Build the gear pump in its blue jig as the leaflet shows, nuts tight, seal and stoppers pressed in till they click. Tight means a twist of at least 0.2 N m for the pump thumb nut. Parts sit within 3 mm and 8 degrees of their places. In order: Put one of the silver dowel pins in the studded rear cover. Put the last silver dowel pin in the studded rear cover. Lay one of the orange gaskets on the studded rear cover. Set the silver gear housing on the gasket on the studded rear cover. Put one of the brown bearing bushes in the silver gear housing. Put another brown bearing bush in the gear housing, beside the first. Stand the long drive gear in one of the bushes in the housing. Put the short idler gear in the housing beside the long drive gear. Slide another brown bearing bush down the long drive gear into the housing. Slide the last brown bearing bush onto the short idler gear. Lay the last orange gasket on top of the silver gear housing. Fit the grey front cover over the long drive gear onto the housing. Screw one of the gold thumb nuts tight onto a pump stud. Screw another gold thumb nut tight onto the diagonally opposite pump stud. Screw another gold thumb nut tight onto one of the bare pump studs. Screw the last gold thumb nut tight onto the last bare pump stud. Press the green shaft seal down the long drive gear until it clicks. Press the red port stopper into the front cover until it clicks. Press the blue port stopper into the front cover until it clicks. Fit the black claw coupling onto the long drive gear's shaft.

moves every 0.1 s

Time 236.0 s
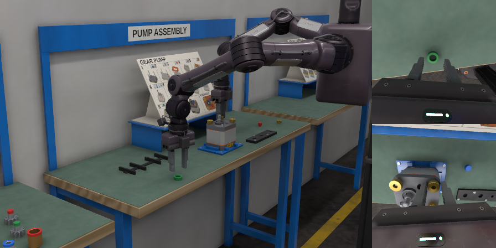C515 R539622727500600501541499591031e604519747 L494642624500600500579500561043e546537583

R501499500499442501500e498500497
R501499500499441500500e499501498
R502499501500441500500e498503498
R502500501500442501500e498502498
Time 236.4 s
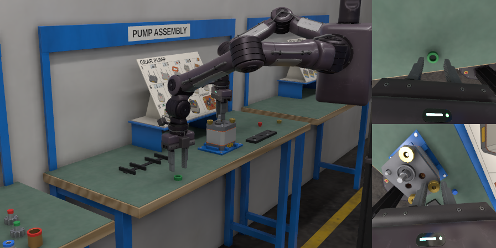C515 R539622726500600500455500589031e605518747 L494642624500600500579500561043e546537583

R502500501500442500500e498500496
R502499500500442500500e498500496
R501499500500442500500e498503498
R502499501500442500500e498503498
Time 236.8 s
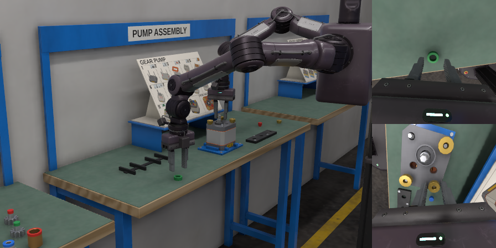C515 R539622727500600500402500522031e605518747 L494642624500600500579500561043e546537583

R502500500500441500500
R502499500500445500470
R502499500500466500500e498497494
R502499500
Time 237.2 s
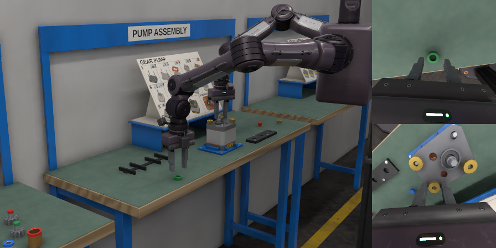C515 R539622726500600500409500459026e605515745 L494642624500600500579500561043e546537583

hold
hold
R502499502500500500500
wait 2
R502499501500523500500
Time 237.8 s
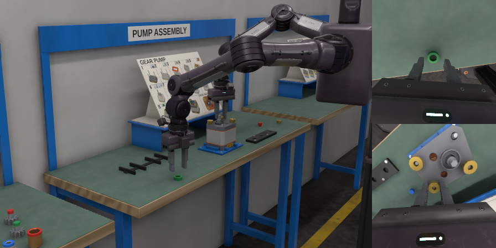C515 R539622726500600500409500459025e605515745 L494642624500600500579500561043e546537583

R501500501500545500500
R502500502500552500500
R502500502500553500500
R502500502500553500500
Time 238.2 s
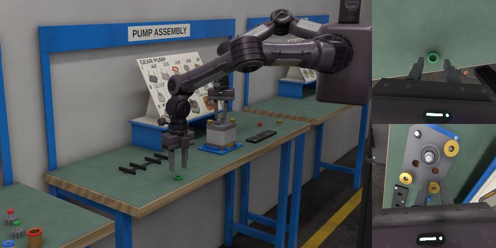C515 R539622726500600500405500530025e605521749 L494642624500600500579500561043e546537583

R502500502499553500500
R502500501499553500500
R503500501500549500500
R503500501500530500500
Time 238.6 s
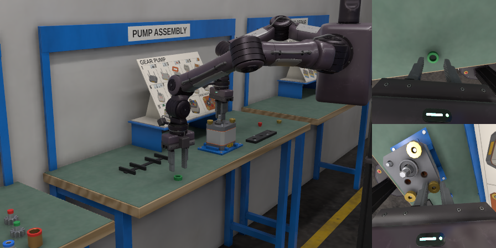C515 R538622726499600500454500589025e605527752 L494642624500600500579500561043e546537583

R503500501500511500500
hold
hold
R503499501500517500500
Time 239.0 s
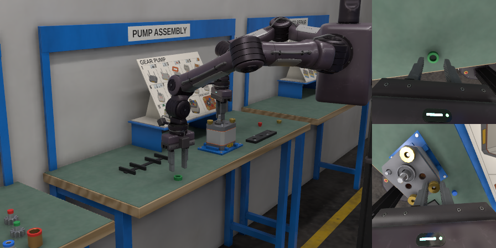C515 R538622726499600500463500593025e605528753 L494642624500600500579500561043e546537583

R503499501500535500500e497505497
R503499501500542499500e497503496
R503499501500542499500e497503496
R503499501500543500500e497499495
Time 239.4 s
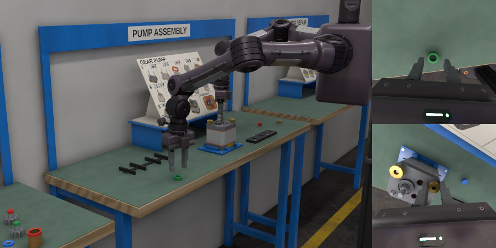C515 R538622727499600500520500598025e605529753 L494642624500600500579500561043e546536583

R503499501500543500500
R503499500500542500500e497502496
R503499500500543500500e497499495
R503499500500543500500e496500494
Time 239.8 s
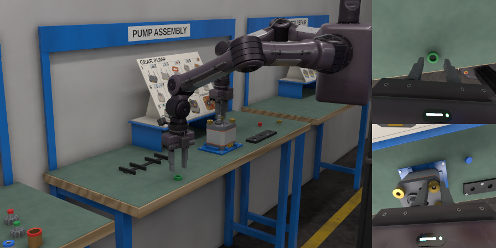C515 R539622726499600500575500566025e605529753 L494642624500600500579500561043e546536583

R502499501500541500500
R502499501500532500500e497502496
R502499501500498500500e498501497
hold
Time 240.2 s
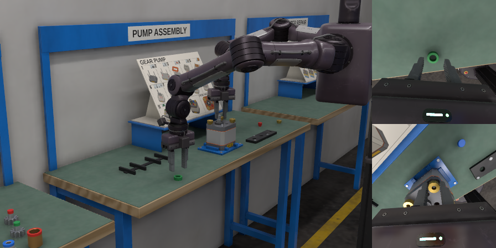C515 R539622727500600501593500537025e605529753 L494642624500600500579500561043e546537583

hold
hold
hold
R502499500500517500500e497499495
R502499500500536500500e497499495
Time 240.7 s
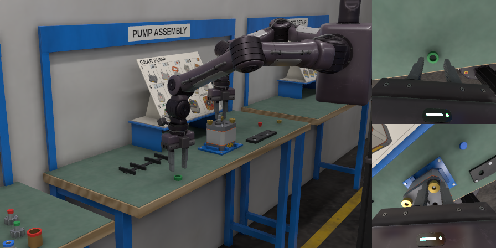C515 R539622727500600501595500533025e605529753 L494642624500600500579500561043e546536583

R502499500500543500500e498499496
R502499500500543500500e498503497
R502499500500543500500e498502497
R502500501500540500510
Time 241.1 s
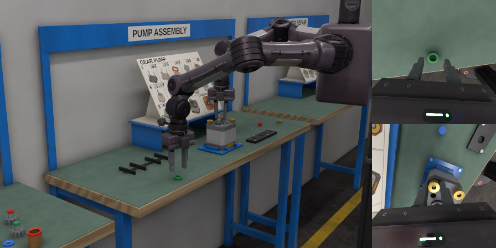C515 R539622726500600501595500470025e605529752 L494642624500600500579500561043e546537583

R502500501500526500505
hold
hold
hold
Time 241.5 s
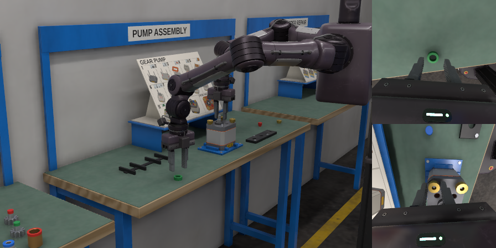C515 R539622727500600501586500449030e605530752 L494642624500600500579500561043e546537583

R502499500
hold
hold
hold
R505490504500498500500e502488499
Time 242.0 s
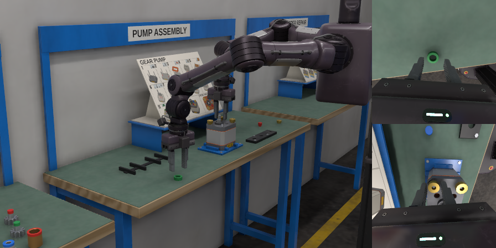C515 R539621727500600501586500449030e605530752 L494642624500600500579500561043e546537583

R510483510500495500500e507477503
R520489521500490500500
R530501532499486500503
R535507538499484500500
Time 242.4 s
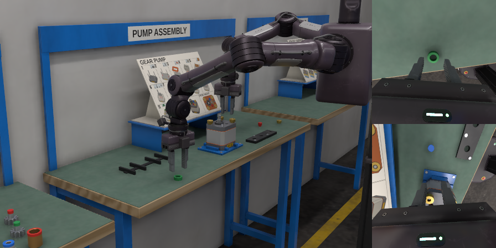C515 R548619737500600500593500464030e612523760 L494642624500600500579500561043e546537583

R535509539500484500504
R534510537500484500500e528497524
R534509536500484500500e528497521
R534508537500483500500
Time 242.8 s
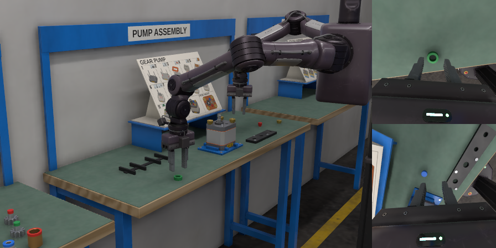C515 R563623753500600501599500489034e626521772 L494642624500600500579500561043e546537583

R534509537500483500503e532509522
R534510538500484500500
R534510538500484500500
R533509537500484500500e533513515
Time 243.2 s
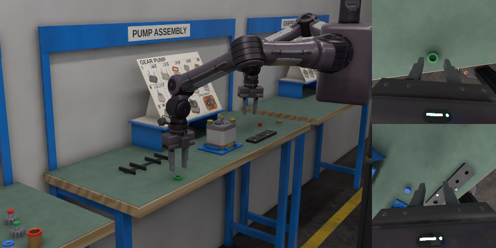C515 R578627769500600500599500514037e642524781 L494642624500600500579500561043e546537583

R534509537500484500500e535517514
R535510537500483500500e535513511
R534510537500483500503e532513508
R534510537500484500500
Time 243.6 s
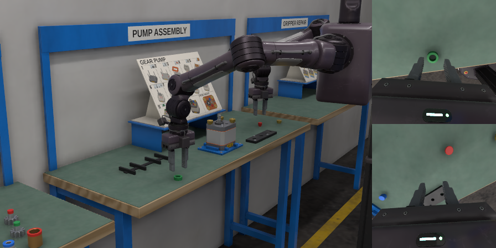C515 R593632785500600500592501538037e659531786 L494642624500600500579500561043e546537583

R533509537501484500500
R533509537501483500500e526511502
R533509537500483500500e525512501
R534509537500484500500e523512500
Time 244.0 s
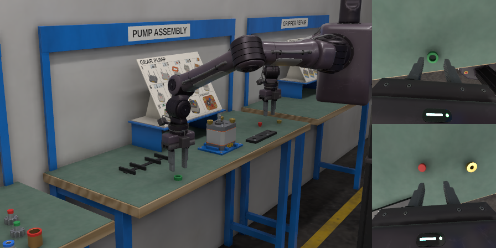C515 R607636802499600500580501560040e672535786 L494642624500600500579500561043e546537583

R533509536500484500500
R531509533501485500500
R527507529501486500500
R521505522500489500500
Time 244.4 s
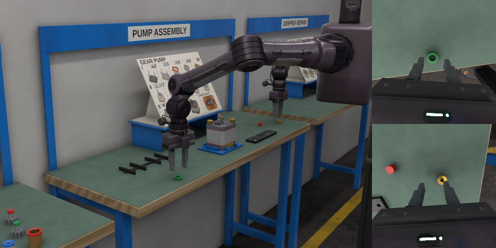C515 R620640816500600500565501576040e680538786 L494642624500600500579500561043e546537583

R515503516500492500500
R509501508
R503500502
hold
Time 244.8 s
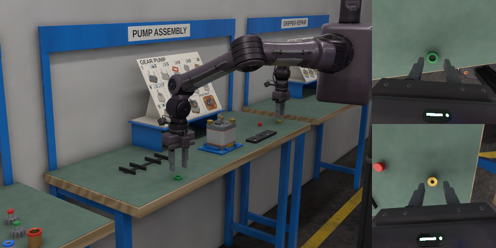C515 R623641819500600500561501579040e681539785 L494642624500600500579500561043e546537583

hold
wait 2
R500499498
R500498497
hold
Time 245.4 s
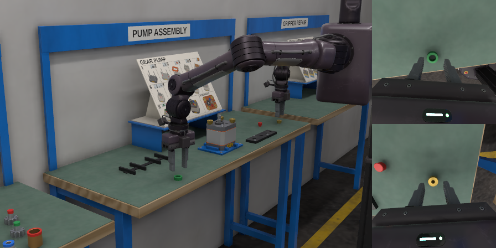C515 R623641819500600500561500579040e681539785 L494642624500600500579500561043e546537583

hold
hold
R500509499500505500500
R500518498501509500500
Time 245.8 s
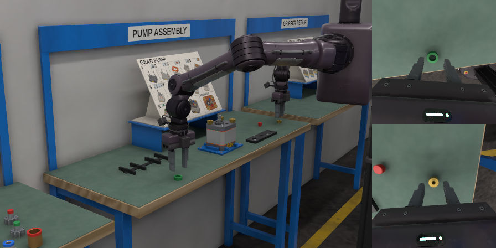C515 R623644818500600500565500576040e681539785 L494642624500600500579500561043e546537583

R501518498
R501513498500502500500
R501507499
hold
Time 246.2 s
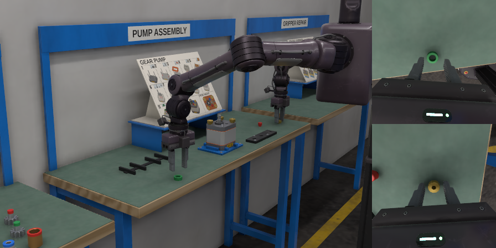C515 R623649818500600500568500573040e678541786 L494642624500600500579500561043e546537583

hold
R501498499500500500472
hold
R500499499
hold
